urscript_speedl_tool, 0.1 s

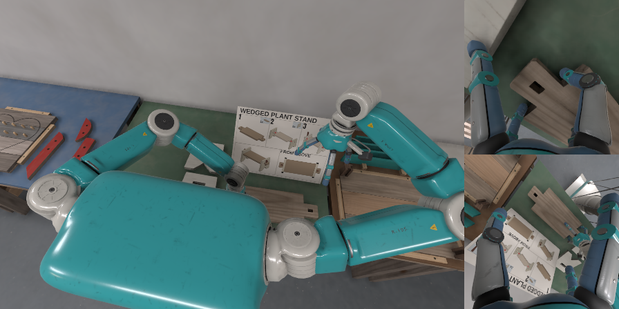R 281 521 362, 0 100 0, -98 0 19, 126, tips 0 -73 123, 96 0 108, 0 72 123, -96 0 108. L 30 859 365, 0 100 0, 16 1 99, 77, tips 0 45 123, 94 0 111, 0 -45 123, -94 0 111. Base. Camera 878, 2 82 57, 100 -2 0

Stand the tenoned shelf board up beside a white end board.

speedl(in_tool([0.000, 0.000, 0.000, 0.00, 0.00, 0.00]), a=5) # right
rq_move(0) # right
set_thumb([0.000, 0.000, 0.000]) # right
set_index([0.000, 0.000, 0.000]) # right
set_middle([0.000, 0.000, 0.000]) # right
set_ring([0.000, 0.000, 0.000]) # right
speedl(in_tool([0.000, 0.000, 0.000, 0.00, 0.00, 0.00]), a=5) # left
rq_move(107) # left
set_thumb([0.000, -0.048, 0.000]) # left
set_index([0.000, 0.000, 0.000]) # left
set_middle([0.000, 0.043, -0.003]) # left
set_ring([0.000, 0.000, 0.000]) # left
set_base([0.000, 0.000, 0.00])
